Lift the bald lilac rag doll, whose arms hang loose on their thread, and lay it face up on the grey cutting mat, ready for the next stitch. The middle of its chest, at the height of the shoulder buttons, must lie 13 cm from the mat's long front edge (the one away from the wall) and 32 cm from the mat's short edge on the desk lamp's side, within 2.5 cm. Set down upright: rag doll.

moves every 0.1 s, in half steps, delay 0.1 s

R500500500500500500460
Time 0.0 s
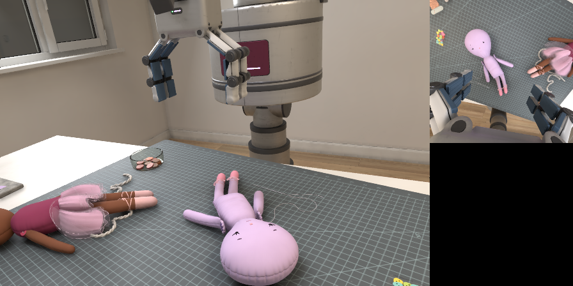C521 R491528371500600500413500549120e509405425

R503514506500492500460
R505536517500482500460
R510556527500472500460
R509562530500466500460
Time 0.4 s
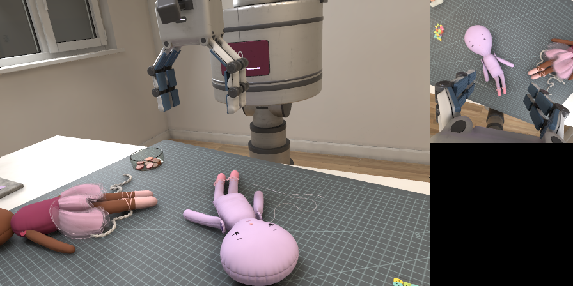C521 R492534373500600500408500539101e509407424

R511564528500460500467
R510562527500460500500
R510562527500460500500
R508562528500460500500
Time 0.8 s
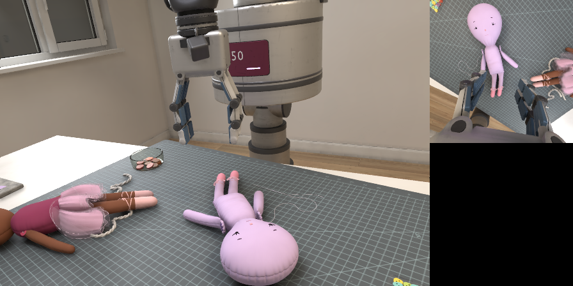C521 R494546379500600500401500514068e508413421

R510564527500460500500
R508562526500462500500
R510562524500464500500
R508560523500468500500
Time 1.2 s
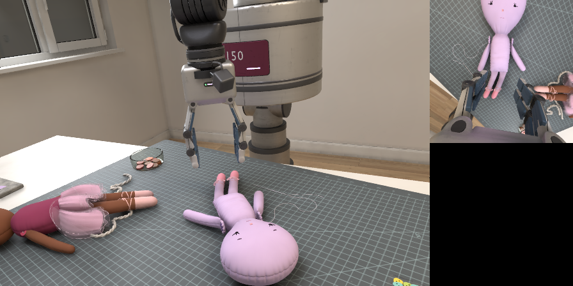C521 R496559384500600500401500487068e507420417

R507548518500476500500
R503524509
hold
hold
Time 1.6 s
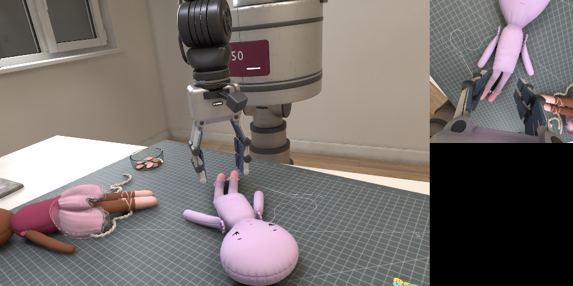C521 R497565386500600500403500476068e506425416

R500522497500500500500
R503546492
R506564486
R507562476
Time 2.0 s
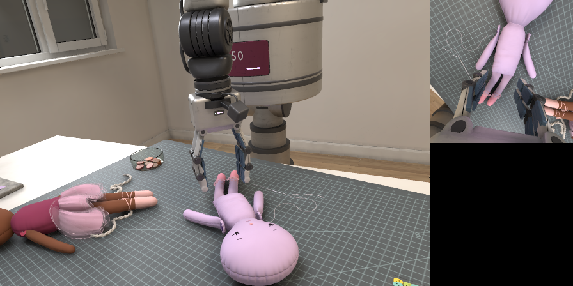C521 R497572385500600500403500476068e506432414

R509546472
R509526466
R509510463
R509504469500500500479
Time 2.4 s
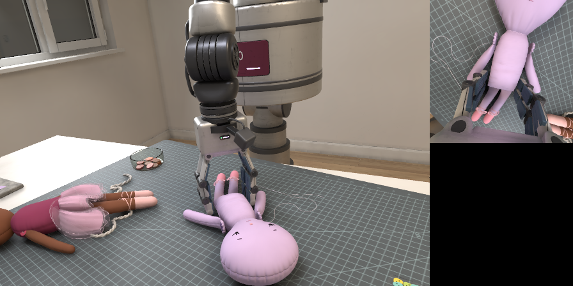C521 R499579379500600501403500476068e508440412

R505500479
R502500490
hold
hold
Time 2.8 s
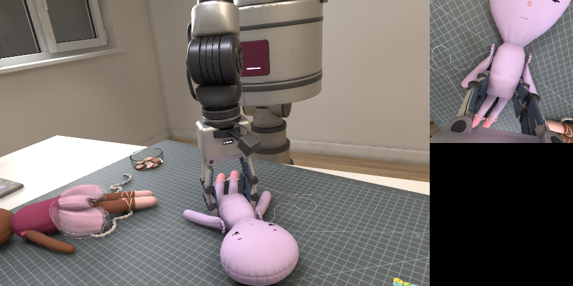C521 R500579376500600501403500476050e509441411

R500500500499500501495
hold
hold
hold
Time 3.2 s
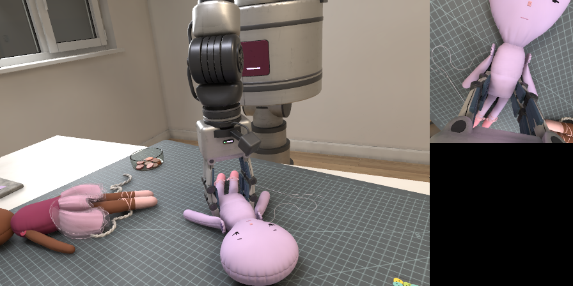C521 R500579376499600500403499476049e509441411

hold
R500480500
R500456500
R501424499
R503408503
R515402513501496499500
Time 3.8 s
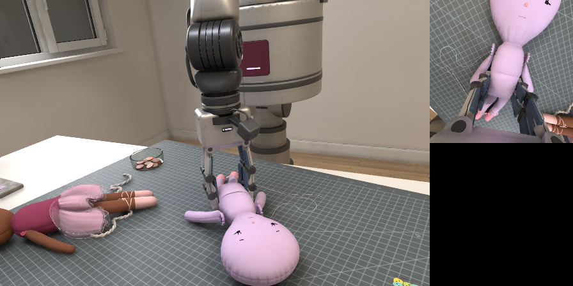C521 R500569376499600500403499476049e510429413

R532412530501492499500
R556438549501488499500
R571466562500488500500
R580488570500488500500
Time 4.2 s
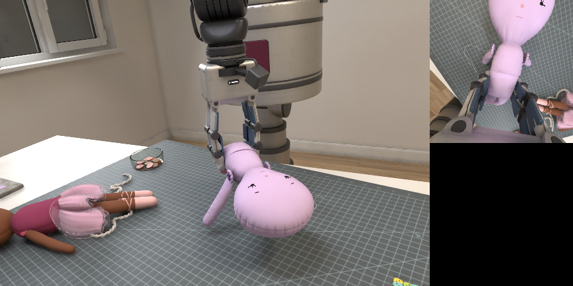C521 R507553383500600500404500471049e516414418

R580498570500488500500
R580502570501486499500
R575504566501488499500
R563502556501492499500
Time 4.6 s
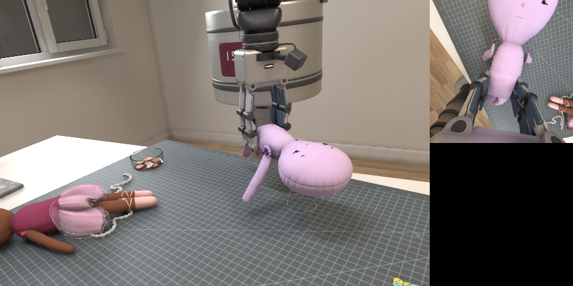C521 R523553397499600500407499463049e527409419

R546502542501496499500
R525502523
R510502510
R501500501
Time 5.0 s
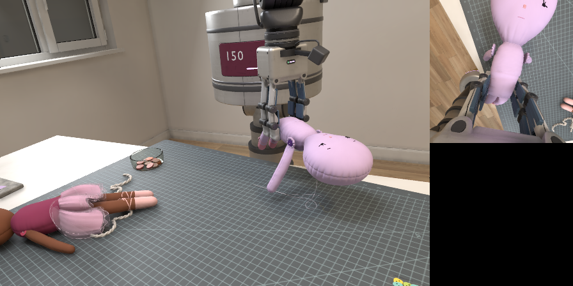C521 R531553404500600500408500460049e531409419

hold
hold
hold
hold
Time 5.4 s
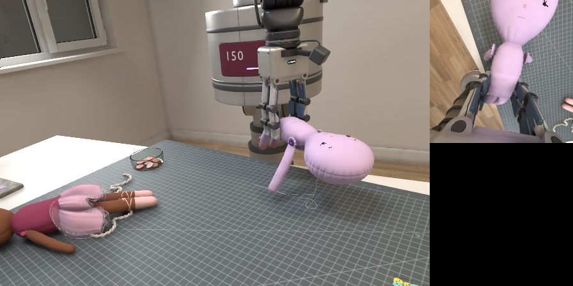C521 R531553404500600501408500460049e531409419

hold
hold
hold
hold
